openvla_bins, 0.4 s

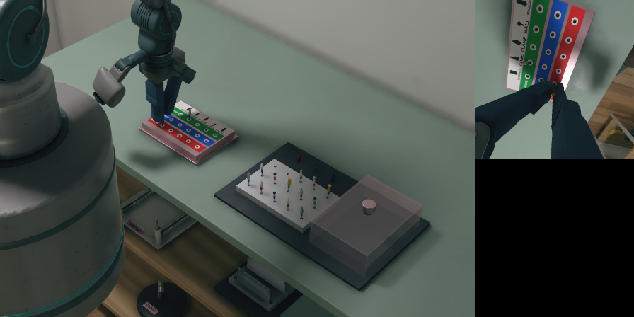R -168 -95 1711, -4 74 67, -68 47 -56, 5. Camera 1081, 1 -77 -64

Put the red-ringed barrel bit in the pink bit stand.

128 130 130 128 128 128 0
